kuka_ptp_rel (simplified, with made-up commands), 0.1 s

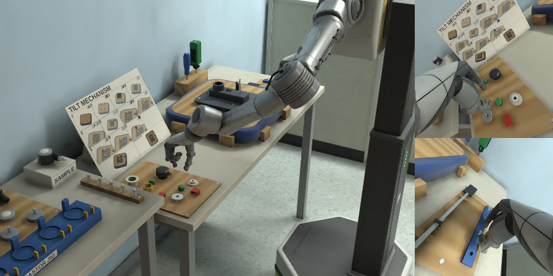R joints -6 55 -35 102 11 -37 51, 474 -435 26, 1 0 -100, 100 0 1, 8, tips 17 33 123, 18 68 124, 6 47 80, -11 44 71. L joints -12 77 -31 102 28 -21 51, 447 573 100, 0 0 -100, -100 -1 0, 15, tips 15 -29 134, 16 -72 135, 7 -47 80, -11 -43 71. Torso joints 869. Base. Camera -458 1999 1116, 43 -77 -48, -87 -49 0

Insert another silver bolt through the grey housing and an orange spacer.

R: PTP_REL {A1 0.03, A2 -0.25, A3 -0.06, A4 -0.44, A5 -0.12, A6 0.27, A7 -0.09}
L: GRIP(14.9)
